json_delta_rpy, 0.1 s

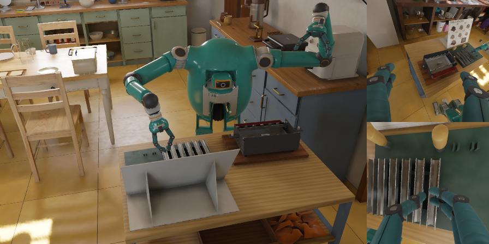R 578 -263 73, 18 27 -94, 39 -90 -19, 6, tips 0 -12 146, 12 11 146, -12 11 147. L 269 421 430, 72 -26 -65, -24 -96 12, 126, tips 0 75 145, 12 -74 147, -12 -74 147. Base. Camera 1813 -82 940, -86 -7 -51, -6 100 -3

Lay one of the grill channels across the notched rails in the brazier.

{"right": {"position": {"x": 0.7, "y": -5.8, "z": -1.7}, "rotation": {"roll": 0.5, "pitch": 0.3, "yaw": -1.0}, "grip": 0.04}}
